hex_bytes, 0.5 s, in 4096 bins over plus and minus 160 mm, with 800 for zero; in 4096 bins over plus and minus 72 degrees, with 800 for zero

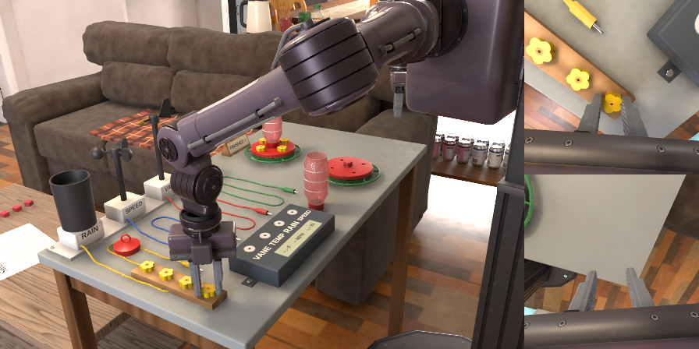R 378 456 1422, 0 100 0, 17 0 98, 38. L -117 550 736, 0 100 0, 100 0 4, 25. Base. Camera 577, -2 41 91, 100 4 0

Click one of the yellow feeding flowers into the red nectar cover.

7FC7FD7FE800800800A88B0C8AF5607FE803838FFC800800800
